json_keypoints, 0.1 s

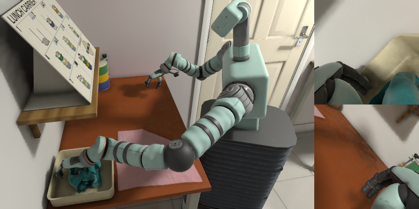R 493 -140 66, 17 7 -98, 87 47 18, 38, tips 12 14 104, 18 65 105, 3 65 105. L 660 497 31, 30 13 -94, -86 -40 -33, 33, tips 13 -17 104, 18 -62 105, 4 -62 105. Base. Camera 216 927 753, 18 -78 -59, -97 -23 1
{"right": {"points": [472.8, -148.5, 183.7, 467.4, -153.5, 60.5, 517.9, -126.4, 70.9], "thumb": [12.3, 13.9, 104.2], "index": [18.1, 64.8, 105.1], "middle": [3.4, 64.5, 105.4]}, "left": {"points": [623.9, 481.3, 144.5, 637.8, 486.6, 22.6, 683.0, 507.6, 40.1], "thumb": [13.0, -16.6, 104.3], "index": [17.6, -62.3, 105.3], "middle": [3.6, -62.0, 105.3]}, "base": [0.0, 0.0, 0.000]}

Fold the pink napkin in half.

{"right": {"points": [472.7, -148.8, 183.8, 467.5, -153.5, 60.6, 517.5, -126.6, 71.0], "thumb": [12.4, 14.0, 104.2], "index": [18.0, 64.9, 105.1], "middle": [3.4, 64.6, 105.4]}, "left": {"points": [623.1, 480.9, 148.5, 636.9, 486.1, 26.4, 682.4, 507.3, 44.1], "thumb": [13.0, -16.3, 104.0], "index": [17.5, -62.9, 105.3], "middle": [3.6, -62.2, 105.6]}}
